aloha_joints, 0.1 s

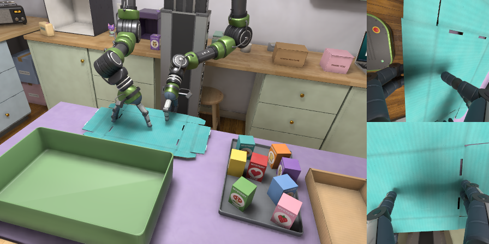R joints -11 5 87 40 -84 100, 484 -68 36, 0 0 -100, 0 -100 0, 126, tips 0 -74 145, 12 73 147, -12 73 147. L joints -43 -20 101 -56 -45 -108, 396 60 14, 34 0 -94, 94 0 34, 46, tips 0 32 130, 12 -31 130, -12 -30 130. Torso joints 718. Base. Camera 1205 279 577, -81 -15 -57, -23 97 6
[-0.750, -0.353, 1.757, -0.984, -0.788, -1.885, 0.36, 0.000, 0.032, 0.130, 0.012, -0.031, 0.130, -0.012, -0.030, 0.130, -0.199, 0.083, 1.512, 0.690, -1.460, 1.742, 1.00, 0.000, -0.074, 0.145, 0.012, 0.073, 0.147, -0.012, 0.073, 0.147, 0.718, 0.000, 0.000, 0.000]

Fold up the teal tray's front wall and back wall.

[-0.749, -0.352, 1.754, -0.984, -0.787, -1.885, 0.36, 0.000, 0.033, 0.130, 0.012, -0.031, 0.130, -0.012, -0.031, 0.130, -0.195, 0.081, 1.436, 0.696, -1.406, 1.692, 1.00, 0.000, -0.074, 0.145, 0.012, 0.073, 0.146, -0.012, 0.073, 0.146, 0.718, 0.000, 0.000, 0.000]
